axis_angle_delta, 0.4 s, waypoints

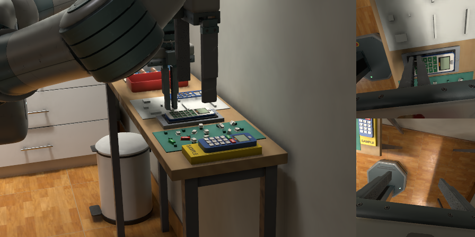R 417 -362 254, 0 0 -100, 0 -100 0, 128. L 520 160 42, 0 -1 -100, 100 -2 0, 8. Camera 93 -1325 555, 27 90 -34, 95 -30 -3

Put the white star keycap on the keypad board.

right position: 0.0 0.0 0.0; rotation: 0.15 -0.16 -0.98 0.1
left position: -0.1 0.1 -0.4; rotation: 0.09 0.29 0.95 0.6; gripper: 0.5
